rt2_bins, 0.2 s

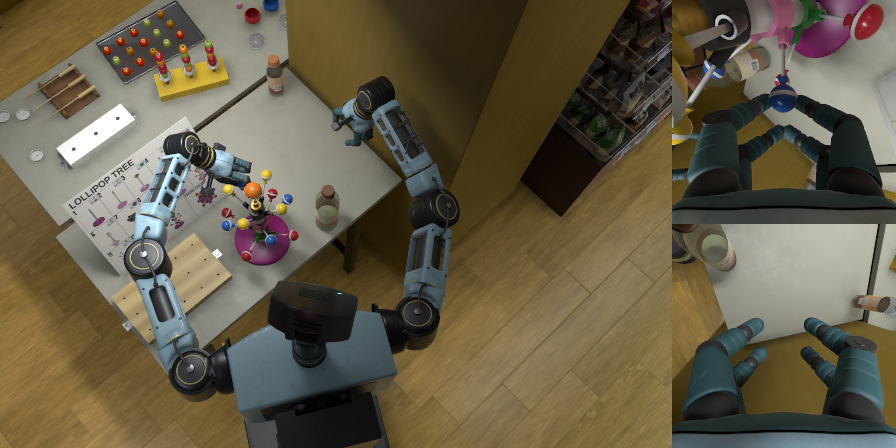R 641 -237 271, 17 22 -96, 90 36 24, 40, tips 18 -28 131, 19 28 131, -19 27 131, -19 -28 131. L 598 51 208, -12 -58 -80, 43 70 -57, 18, tips 18 16 129, 19 -18 130, -19 -5 126, -19 5 126. Base. Camera -233 55 1897, 36 -11 -93, -24 -97 3

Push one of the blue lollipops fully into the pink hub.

0 128 128 128 128 128 128 163 128 128 128 128 128 128 128 128 128 128 128 128 129 129 129 128 128 128 212 128 142 133 128 106 138 128 113 136 128 142 136 128 128 128
